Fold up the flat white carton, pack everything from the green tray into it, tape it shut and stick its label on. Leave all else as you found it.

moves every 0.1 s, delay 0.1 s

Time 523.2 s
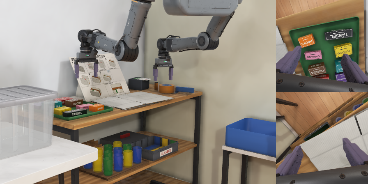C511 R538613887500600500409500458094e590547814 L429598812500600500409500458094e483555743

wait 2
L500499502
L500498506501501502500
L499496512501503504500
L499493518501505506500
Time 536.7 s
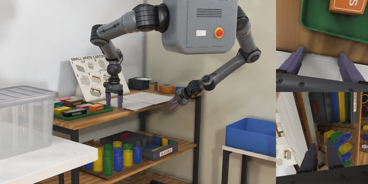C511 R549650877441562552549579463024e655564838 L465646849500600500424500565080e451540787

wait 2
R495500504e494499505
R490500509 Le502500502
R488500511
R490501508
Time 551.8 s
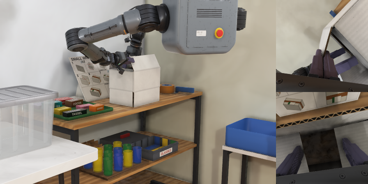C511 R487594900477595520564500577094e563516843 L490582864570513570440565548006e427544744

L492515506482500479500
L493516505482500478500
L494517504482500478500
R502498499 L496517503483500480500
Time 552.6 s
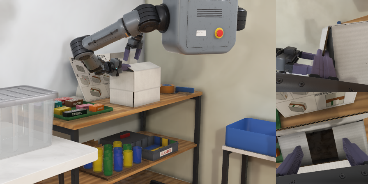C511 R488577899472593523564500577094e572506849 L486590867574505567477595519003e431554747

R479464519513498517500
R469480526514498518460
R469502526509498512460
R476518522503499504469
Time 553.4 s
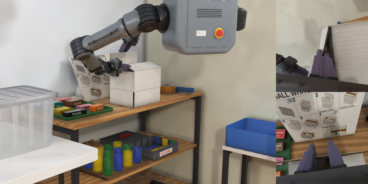C511 R477573909452579537561500579031e578509853 L486590867574505567477595519003e431554747

R522511483500500500500 L500501500
R523515483
R520521486
R516526489
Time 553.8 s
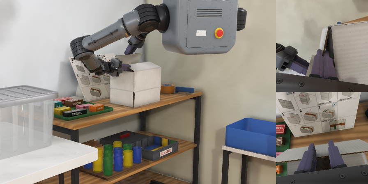C511 R485577902450578538562501579031e591510858 L487590867574505567477596519003e431554747

R515526490
R514524489
R512522490
R510523493
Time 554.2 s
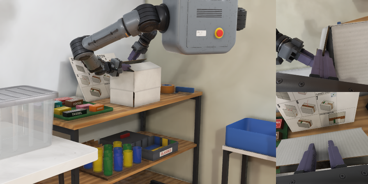C511 R490585899451578538562501579030e596514860 L487590867575505567477596519003e431554747

R506522495
R504517497 L500500500501499502500
R500502500 L502494499507499510500
R496486503 L504489497515499519531e491483496
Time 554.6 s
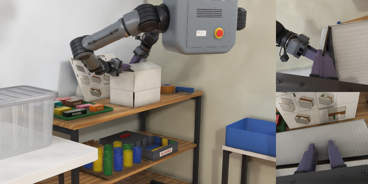C511 R491590898451579538562500579030e597517861 L487589867574507567471593523003e431552747

R489478509 L507486494519500525500
R485478512 L508486493519500525500
R490486507 L506491495512500516500
R496495503 L501497496
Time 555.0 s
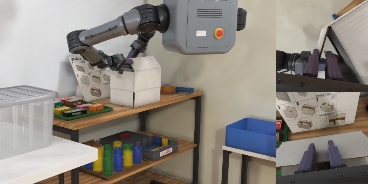C511 R486581901451579537561501579030e592512859 L490583864570513570443570544033e427545744

R495495505 L490500487
R490488508 L480500475
R491474505 L475499469
R500465498498501501530 L477495471500499500500
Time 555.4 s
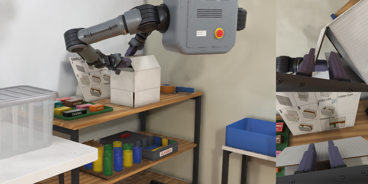C511 R483575904451579537561500579030e588510858 L482583855570513570443569544034e424542735

R513475474485503508500e529491508 L485473486496494502500e492477474
R524492450470505515500 L490452502493489505526e492469482
R530499440464507518500 L486449522494491504500
R530498438463507519500 L480460534496495502500
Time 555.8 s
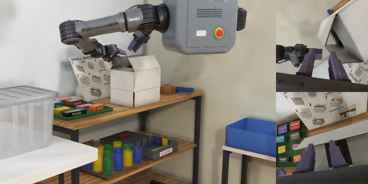C511 R492568886438578513563539567050e608513862 L476567855561522576435569532034e422532728

R530496438463507520500 L485477525
R529496438463506520500 L495493508
R526500435462506519500e559544485
R521502435463506519500
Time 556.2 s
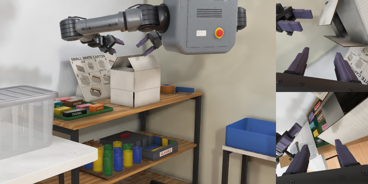C511 R505567858418555483550583526060e636532859 L472561861559523577434569530060e422531732

R511506436465506518500
R504512436467506517500 L500500500
R498514437469506517500
R497516438470505516500
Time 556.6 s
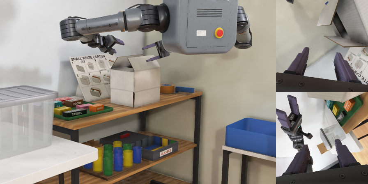C511 R507571831406520472527593477060e648553848 L472561862559523577434569530060e422531732

R497517439470505516500e503553465
R497517440470506516500e498554459
R497517441470506516500
R497517442471506515500
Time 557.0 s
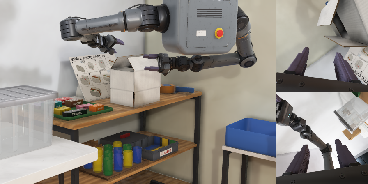C511 R506578805403486478503576436060e648577830 L472561862559523577434569530060e421531732

R498517442471506515500
R498518443471506515500
R499519443471506515500
R499518444471506515500
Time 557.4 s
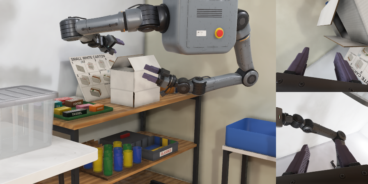C511 R505586779409459500482539410060e642596799 L472561862559523577434569530060e422531732

R499519444471505515500
R499518448473505514500
R499511468484504509500
R500504490495501503500
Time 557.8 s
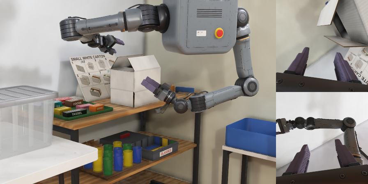C511 R505593758419446524471500404060e632600766 L472561861559524577434569530060e422531732

hold
hold
hold
hold
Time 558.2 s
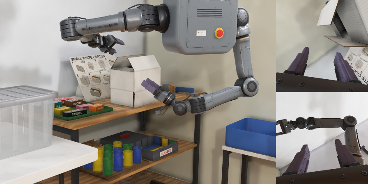C511 R505593758419446524472499404060e632600766 L472561862559523577434569530060e422531732

R499500501
hold
R499500500
hold
hold
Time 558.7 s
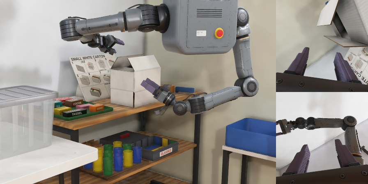C511 R505593759419446524472500404060e632600766 L472561862559523577434569530060e421531732

B500499500
B502496500
B504489500
B506481500
R502500502 B509473501
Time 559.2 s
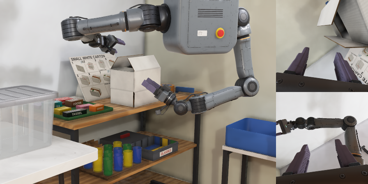C511 R508593762419446524472499404060e636600769 L475561865559523577434569530060e425531736

B511466501
B513459501
B516453501
B518448501
